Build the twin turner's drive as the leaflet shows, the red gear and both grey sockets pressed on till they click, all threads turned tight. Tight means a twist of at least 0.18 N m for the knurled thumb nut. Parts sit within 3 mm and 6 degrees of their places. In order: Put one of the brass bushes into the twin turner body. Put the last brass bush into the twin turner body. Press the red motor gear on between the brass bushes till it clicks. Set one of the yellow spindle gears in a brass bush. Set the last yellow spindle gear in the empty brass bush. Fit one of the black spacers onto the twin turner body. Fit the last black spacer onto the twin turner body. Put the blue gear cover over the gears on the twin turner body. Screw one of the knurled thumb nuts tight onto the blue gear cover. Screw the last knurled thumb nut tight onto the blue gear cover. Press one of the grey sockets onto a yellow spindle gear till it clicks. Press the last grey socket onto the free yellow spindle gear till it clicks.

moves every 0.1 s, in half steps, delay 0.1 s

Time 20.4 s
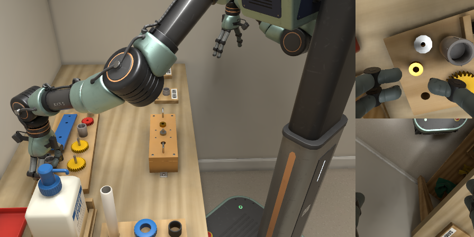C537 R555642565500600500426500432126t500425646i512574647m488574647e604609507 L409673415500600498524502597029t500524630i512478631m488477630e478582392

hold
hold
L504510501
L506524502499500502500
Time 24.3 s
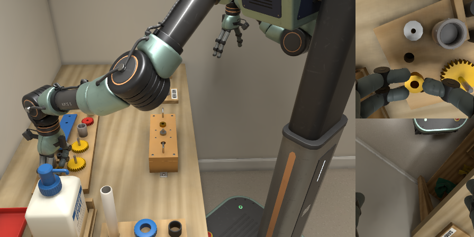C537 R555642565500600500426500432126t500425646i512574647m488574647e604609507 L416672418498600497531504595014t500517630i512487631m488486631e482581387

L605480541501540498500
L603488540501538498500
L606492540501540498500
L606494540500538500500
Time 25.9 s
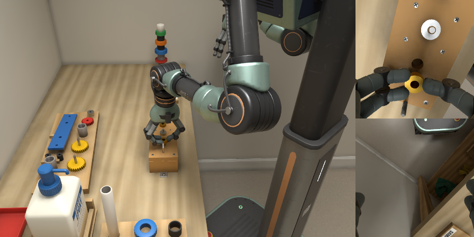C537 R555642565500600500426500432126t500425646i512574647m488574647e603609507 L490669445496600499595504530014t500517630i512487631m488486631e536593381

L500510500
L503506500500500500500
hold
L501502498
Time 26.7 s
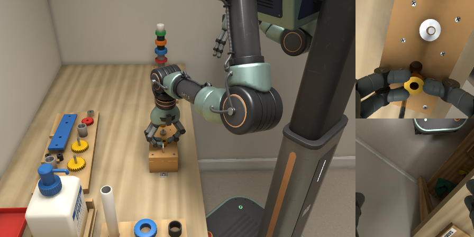C537 R555642565500600500426500432126t500425646i512574647m488574647e603609507 L490671445496600499595504530013t500517629i512488631m488487630e536594382

L498494511477500493500
L497496513474500490500t500491496m500508497
L497498513478500492500
L496502510
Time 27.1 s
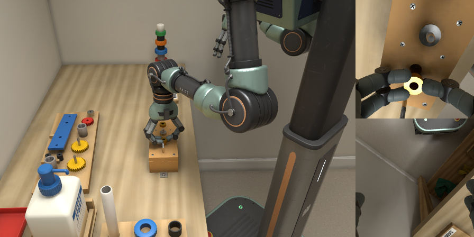C537 R555642565500600500426500432126t500425646i512574647m488574647e603609507 L490670446501599484596504529011t500516628i512488630m488487630e538601394

L499504504497500500500
L503502503
L503500503
L500500503
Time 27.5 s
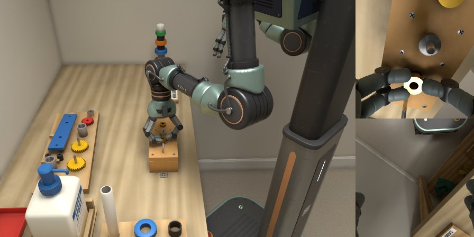C537 R555642565500600500426500432126t500425646i512574647m488574647e603609507 L490671448502598479596504529011t500516629i512488630m488488630e539603400

L497502503502500501500
L500502503506500502500
L503502500514500505500
L502502494523500507500
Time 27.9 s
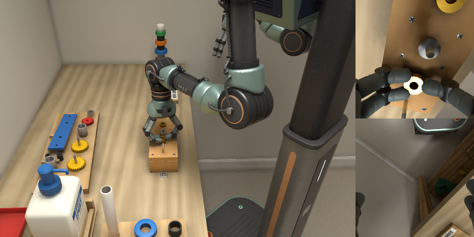C537 R555643565500600500426500432126t500425646i512574647m488574647e603609507 L489671449502598480596504529011t500516629i512488630m488488630e539603400

L502506494526500510500
L502508494520500507500
L503508497516500506500
hold
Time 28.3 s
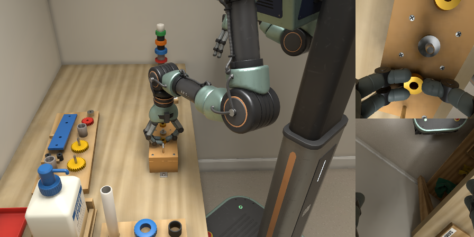C537 R555642565500600500426500432126t500425646i512574647m488574647e603609507 L489673448497600495595504530011t500516629i512488630m488488630e538598389

L501502498504500501500
hold
L501500498
Lt500494497i500506497m500506497
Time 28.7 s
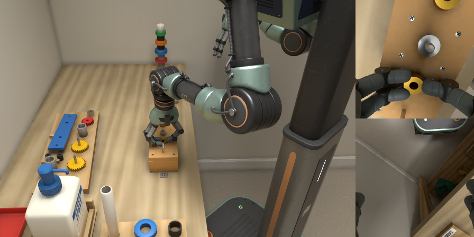C537 R555642565500600500426500432126t500425646i512574647m488574647e603609507 L489673448496600500595504530011t500516628i512488630m488488630e538596386

Lt500498499i500502499m500502499
Lt500501500i500499500m500499500
Lt500502500i500498500m500498500
Lt500503500i500497500m500497500
Lt500504500i500496500m500496500
Lt500504500i500496500m500496500
Lt500504500
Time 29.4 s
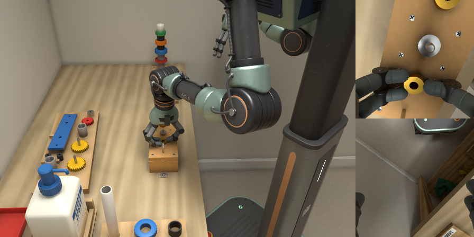C537 R555642565500600500426500432126t500425646i512574647m488574647e603609507 L489673448496600500595504530018t500519628i512484630m488484630e538596387

Li500497500m500497500
Lt500502501
L501496498
L501482498m500500501
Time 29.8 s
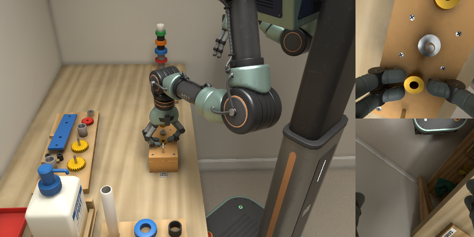C537 R555642565500600500426500432126t500425646i512574647m488574647e603609507 L489673448496600500595504530024t500522628i512481630m488481630e538596386

L501464498
L502454501t500498500
L503456500
L503472500
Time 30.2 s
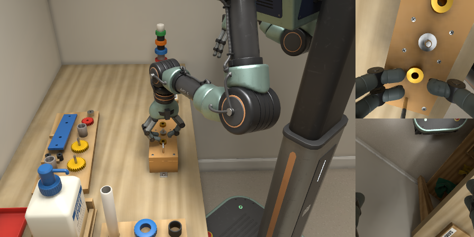C537 R555642565500600500426500432126t500425646i512574647m488574647e603609507 L489665448496600500595504530023t500522629i512481630m488481631e536595384

Lt500499500
Lt500499501
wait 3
L500500500
L498500499
hold
